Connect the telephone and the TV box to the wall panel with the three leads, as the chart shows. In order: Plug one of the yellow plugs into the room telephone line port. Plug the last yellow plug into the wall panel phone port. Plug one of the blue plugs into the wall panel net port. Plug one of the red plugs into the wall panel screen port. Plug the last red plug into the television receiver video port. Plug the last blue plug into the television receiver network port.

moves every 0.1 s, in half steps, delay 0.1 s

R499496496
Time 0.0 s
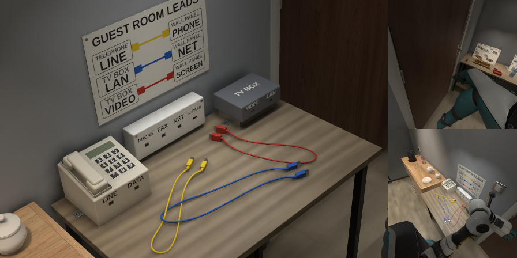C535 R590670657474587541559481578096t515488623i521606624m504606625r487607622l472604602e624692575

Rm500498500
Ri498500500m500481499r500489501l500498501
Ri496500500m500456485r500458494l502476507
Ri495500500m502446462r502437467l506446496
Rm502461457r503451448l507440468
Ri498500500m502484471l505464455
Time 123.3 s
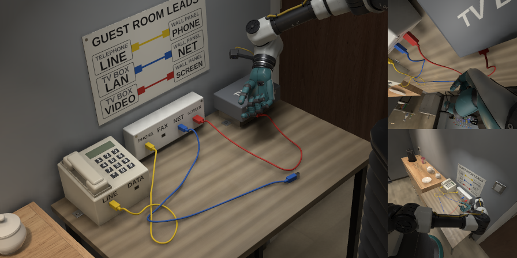C535 R513732604454495411514598487016t515525624i515568625m506544574r490540566l479539560e592661621

R510500478504476528500
R511502474507468536500
R513504469509462543500
R515502468509458550500
R515502466509456551500
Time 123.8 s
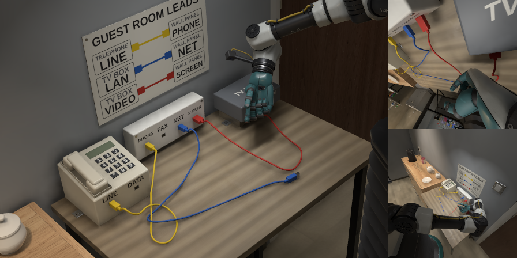C535 R516733599479490403489599493016t515525624i515568625m506544574r490540566l479539560e593668619

R515504466509454551500
R512504465509454550500
R512504465507454550500
R512502465507454550500
R514502464506456548500
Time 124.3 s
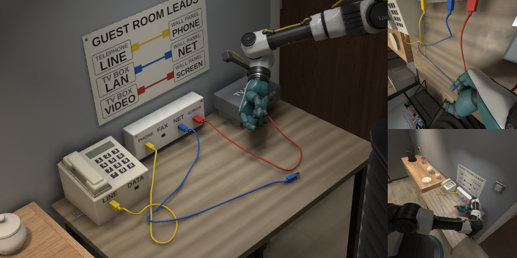C535 R521735591521497402451586487016t515525624i515568625m506544574r490540566l479539560e591677615

R514502464504454549500
R512504465504454549500
R512504465504452549500
R513504467504452549500
R513504467502452547500
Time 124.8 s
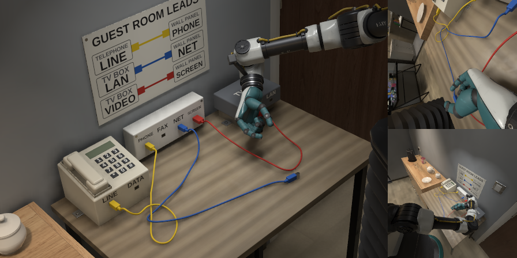C535 R525737584554517418429562466016t515525624i515568625m506544574r490540566l479539560e588683611

R513504467502452547500
R511504467501452546500
R511504467502452547500
R513504467501452546500
R513506467501450546500
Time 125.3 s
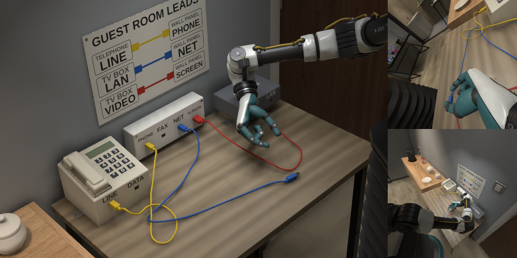C535 R529740577571544444430533437016t515525624i515568625m506544574r490540566l479539560e586688607

R513506469499450544500
R512506469499450546500
R514506471499448546500
R514506471499450544500
R514508471498450540500
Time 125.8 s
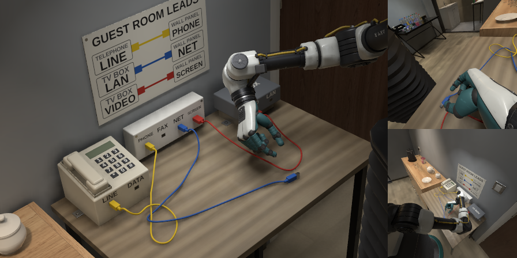C535 R531743571566571474455510411016t515525624i515568625m506544574r490540566l479539560e587692604

R511508474499454538500
R510514478499460532500
R507520483499470525500
R507528489498482515500
R505528494500492506500
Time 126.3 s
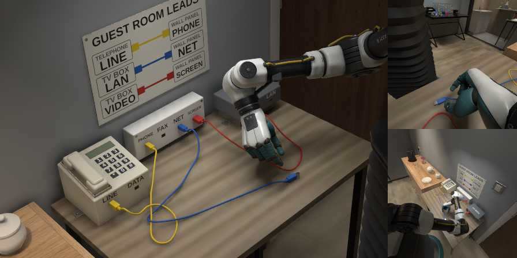C535 R533748567549587493485500401016t515525624i515568625m506544574r490540566l479539560e588697600

R501518498
R499506498
hold
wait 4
R499498498
hold
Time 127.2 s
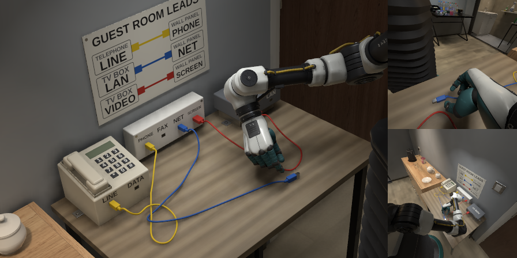C535 R533752567548587494487500401016t515525624i515568625m506544574r490540566l479539560e588699598

hold
hold
R505506496
R513516496501500502500
R521526494
R525530494
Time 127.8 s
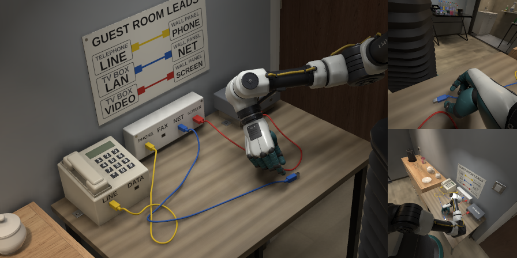C535 R535755566548588494487500401016t515525624i515568625m506544574r490540566l479539560e590700598

R521530494
R517528495
R511520496
R508514498500498500500
R504506499
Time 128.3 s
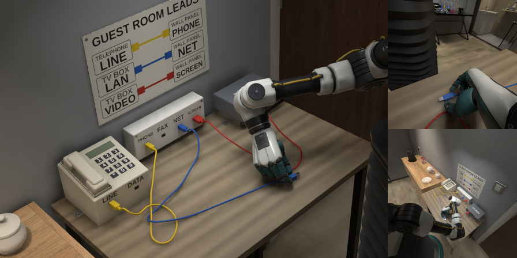C535 R539761566548588494487500401016t515525624i515568625m506544574r490540566l479539560e593703596

hold
hold
R501498498t500505500i500495500
hold
Ri500495500
Rt500504500i500495500
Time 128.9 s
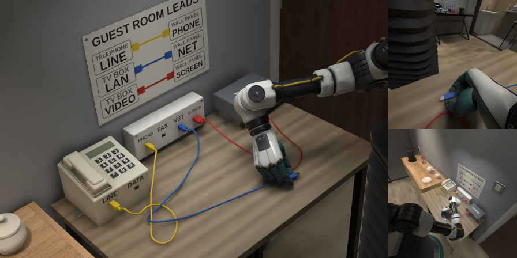C535 R539762566548588494488500401009t515530624i515563625m506544574r490540566l479539560e593703595

Ri500495500
Rt500504500i501494500
Rt500500499i500498500
Rt501510497i502489496m500500499r500500499l500500499
Rt502521493i504480491m500500497r500500497l501500497
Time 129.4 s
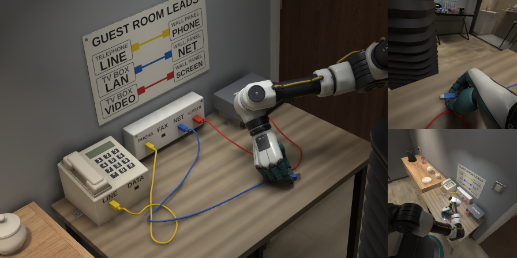C535 R539762566548588494488500401004t515532624i516558625m506544574r490540565l479539560e593703595

hold
Rt501511497i501491497m500500497r500500497l501501497
Rm500500497r500500497l501500497
Rm500500497l500500498
R499496498i500490496m500500497r500500497l500500498
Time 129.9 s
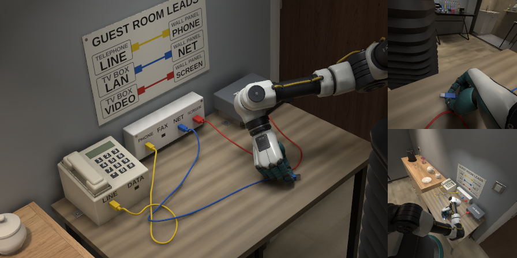C535 R539762566548588494488500401002t515534624i517557625m506544569r490540561l479539555e593703595

R499492498
R499488498t502510497m500500497r500501497l500501498
R502482499
R501478498m500500497l500501498
R501472498
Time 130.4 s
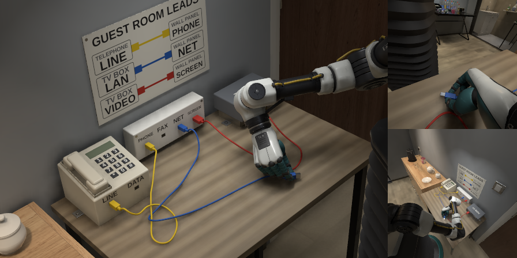C535 R539759566548588494488500401002t516533624i516557625m506544565r490541557l479541552e593702597

R499470498m500501498r499501499l500501499
R499470498
R499480498
R501490498r500502499
hold
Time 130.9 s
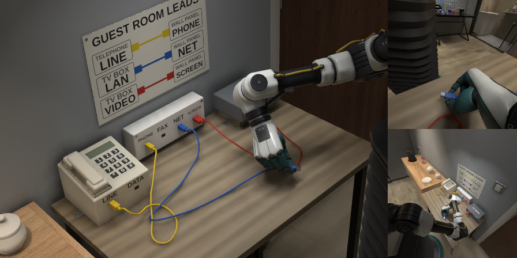C535 R539754565548588494488500401003t516533624i516557625m506545563r490542556l478541551e594698600

hold
hold
B501500496
B503501485
B506503469
B510504453
